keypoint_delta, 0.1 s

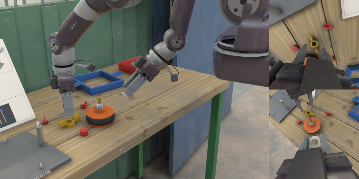R -26 399 978, -68 73 -6, -8 0 100, 39. L -226 450 939, -1 100 0, -28 0 96, 51. Base. Camera 1312, -1 38 92, 100 1 0

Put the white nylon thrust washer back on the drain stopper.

R457489495500500508501500489 L500501499471499487526501518 B500500500
